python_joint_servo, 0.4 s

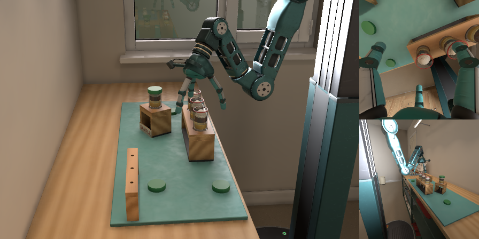R joints -12 11 137 17 -111 166, 399 95 212, 0 -1 -100, -80 -61 0, 148, tips 0 -85 152, 73 42 152, -73 42 153. Torso joints 771. Base. Camera 599 1333 703, -10 -91 -40, -99 11 0
arm.servo_j([-0.202, 0.199, 2.394, 0.296, -1.932, 2.891])
arm.gripper.move(0.148)
arm.move_thumb(0.000, -0.085, 0.152)
arm.move_index(0.073, 0.042, 0.152)
arm.move_middle(-0.073, 0.042, 0.153)
torso.move(0.771)
base.move(0.000, 0.000, 0.000)

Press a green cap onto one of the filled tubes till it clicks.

arm.servo_j([-0.200, 0.221, 2.422, 0.305, -1.965, 2.906])
arm.gripper.move(0.126)
arm.move_thumb(0.000, -0.070, 0.153)
arm.move_index(0.061, 0.035, 0.153)
arm.move_middle(-0.061, 0.036, 0.153)
